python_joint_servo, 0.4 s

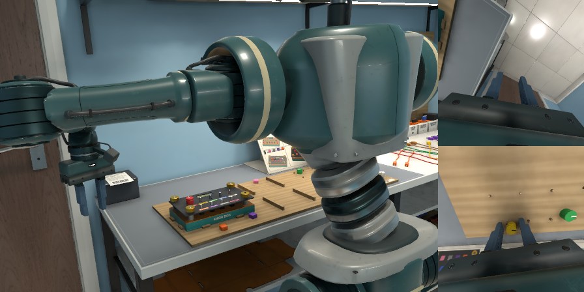R joints 66 52 -79 61 -99 76 0, 530 -435 25, 0 0 -100, -15 99 1, 33. L joints 94 88 -105 112 86 -80 -138, 358 435 124, 0 0 -100, -31 95 0, 35. Torso joints 415. Base. Camera -488 539 448, 86 -45 -24, -48 -88 -6
right.servo_j([1.153, 0.905, -1.383, 1.063, -1.720, 1.324, 0.002])
right.gripper.move(0.033)
left.servo_j([1.638, 1.532, -1.830, 1.950, 1.503, -1.396, -2.406])
left.gripper.move(0.035)
torso.move(0.415)
base.move(0.000, 0.000, 0.000)

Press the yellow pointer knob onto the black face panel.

right.servo_j([1.154, 0.903, -1.383, 1.059, -1.720, 1.325, -0.001])
right.gripper.move(0.000)
